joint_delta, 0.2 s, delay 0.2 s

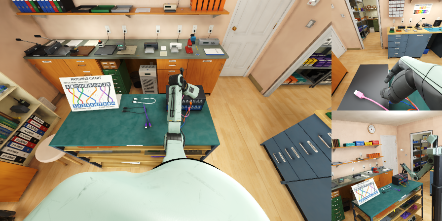R joints -26 35 93 -36 -102 100, 739 192 1087, 51 26 -82, 24 -96 -16, 8, tips 19 37 148, 21 76 150, 8 52 89, -13 48 79. Torso joints 703. Base. Head 30 52. Camera 95 37 1676, 53 31 -79, 50 -87 0

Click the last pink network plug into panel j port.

R434546383380543581499t500500500i500500500m500500500r500501499 E500500
